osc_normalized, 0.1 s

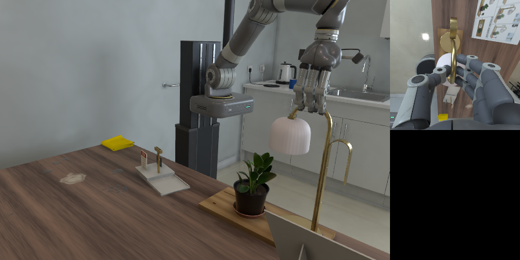R 677 -232 445, 0 -8 -100, 15 -99 8, 5, tips 0 -19 175, 30 11 178, 0 9 178, -30 10 177. Base. Camera 1103 -1027 616, -73 61 -29, 64 77 3

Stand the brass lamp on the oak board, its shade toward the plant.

[0.000, 0.000, 0.000, 0.000, 0.000, 0.000, 0.90, 0.000, -0.009, 0.002, 0.000, 0.007, 0.001, 0.000, 0.013, 0.001, 0.000, 0.013, 0.000, 0.000, 0.000, 0.000]
